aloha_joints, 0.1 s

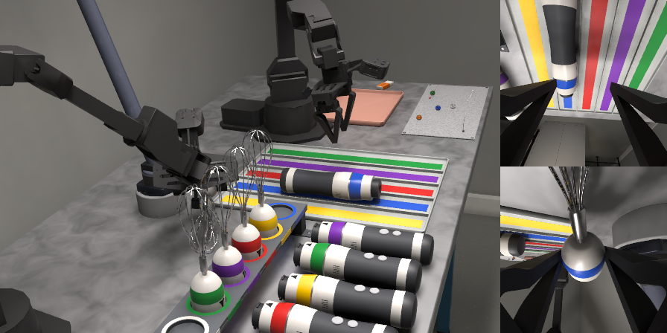R joints 70 14 120 85 34 -119, 114 1 70, -32 72 -61, -89 -45 -5, 46. L joints 51 1 108 -8 66 61, 309 201 128, 16 0 -99, -12 99 -1, 66. Camera 751 -864 588, -48 77 -41, 87 49 -8
[0.893, 0.011, 1.892, -0.138, 1.146, 1.060, 0.99, 1.218, 0.244, 2.098, 1.486, 0.586, -2.078, 0.70]

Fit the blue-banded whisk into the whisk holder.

[0.831, -0.087, 1.951, -0.130, 1.181, 0.985, 0.99, 1.204, 0.282, 2.127, 1.670, 0.635, -2.265, 0.64]
